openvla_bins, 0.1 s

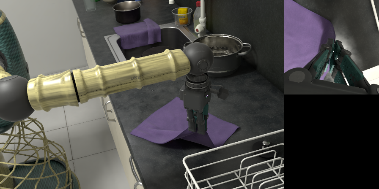R 167 96 1068, 9 83 56, -51 52 -69, 3. Camera 1677, -10 -83 -54

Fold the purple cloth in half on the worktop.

135 119 132 129 140 136 0
